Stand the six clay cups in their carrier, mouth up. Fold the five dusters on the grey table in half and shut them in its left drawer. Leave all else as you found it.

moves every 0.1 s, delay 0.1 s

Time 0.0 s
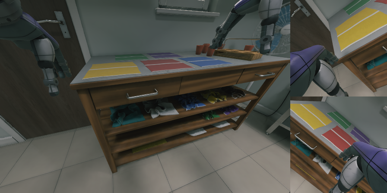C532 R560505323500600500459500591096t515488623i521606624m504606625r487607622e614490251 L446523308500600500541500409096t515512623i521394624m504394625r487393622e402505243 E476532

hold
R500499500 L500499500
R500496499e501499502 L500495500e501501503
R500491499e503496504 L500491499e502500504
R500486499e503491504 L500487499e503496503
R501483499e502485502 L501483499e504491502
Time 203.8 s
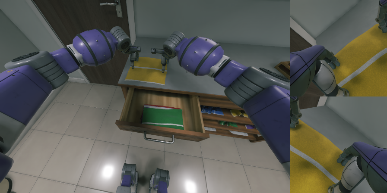C556 R528599376500600501511499599063t515508625i521586625m504586625r487586622e571549290 L483599384500600501477501403064t515493624i521414625m504414625r487413622e426546304 E508556

R500507500e500500500 L500508500
R500507500 L500507500
L500505500
hold
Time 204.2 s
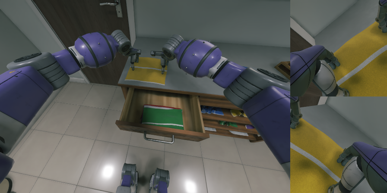C556 R528602376500600501511499599064t515507625i521586625m504586625r487586622e571549290 L483602384500600501477501403064t515493624i521414625m504414625r487413622e427547304 E508556

Rm500501500
hold
Rt500502500i500498500m500498500r500498500 Lt500497500i500503500m500503500r500502500
Rt500506500i500496500r500494500 Lt501491500i500504500m500502500r500506500
Rt501517499i500491500m500495500 Lt501483499i500508500m500504500
Rt502528496i499486499m500492499r500496500 Lt501477498i500510500m500506500r500504500
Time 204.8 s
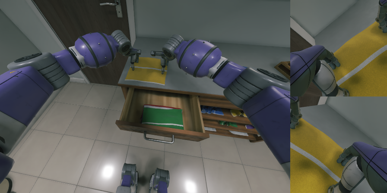C556 R528602376500600501511499599062t515507625i521584625m504585625r487584622e571549291 L483602384500600501477501403062t515492624i521416625m504414625r487416622e427547304 E508556

Rt502532494i499484498m500490499r500496500 Lt502476496i500511499m500508499r500503500
Rt502523495i500487498m500489499r500492500 Lt502479496i500511498m500510499r500506500
Rt500506499m500491500r500489500 Lt500493499i500508499m500510499r500508500
Rt499495502i500497500m500492500r500489500 Lt499502501i500504500m500507500r500508500
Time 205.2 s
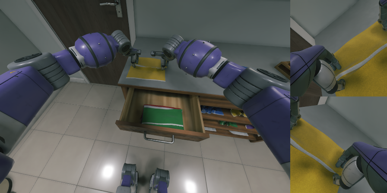C556 R528602376500600501511499599019t517538620i521568624m504576624r487577622e571549290 L483602384500600501477501403028t516467621i521427625m504421624r487421622e427547304 E508556

Rt499493503 Lt499505502m500506500r500506500
Rt499491502i500503501m500499500r500499500 Lt499507502i500498501m500503501r500501500
Rt499487502i500508501m500504500r500507500 Lt500511502i500494501m500500501r500496500
Rt499485502i500512501m500506501r500510500 Lt500514502i500492501m500498501r500493500
